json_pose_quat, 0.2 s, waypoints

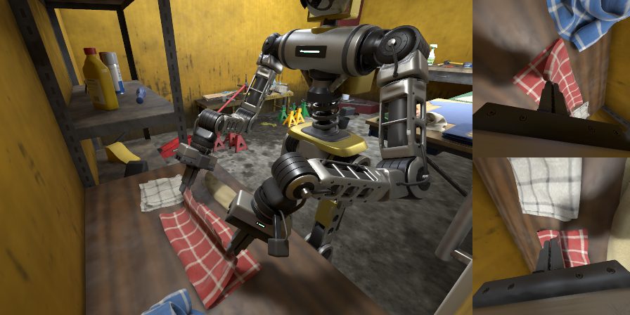R 539 -24 891, 53 11 -84, -84 -2 -54, 2. L 527 236 892, 38 -32 -87, 66 -57 50, 2. Base. Camera 685 517 1269, -46 -76 -46, -85 52 -2
{"right": {"position": [0.539, -0.024, 0.891], "rotation": [0.233, -0.696, 0.659, -0.162], "gripper": 0.002}, "left": {"position": [0.527, 0.236, 0.892], "rotation": [0.231, 0.878, 0.404, 0.110], "gripper": 0.002}, "base": [0.000, 0.000, 0.000]}

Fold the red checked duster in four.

{"right": {"position": [0.510, -0.024, 0.857], "rotation": [0.220, -0.700, 0.663, -0.148], "gripper": 0.000}, "left": {"position": [0.497, 0.235, 0.858], "rotation": [0.212, 0.916, 0.326, 0.094], "gripper": 0.000}}
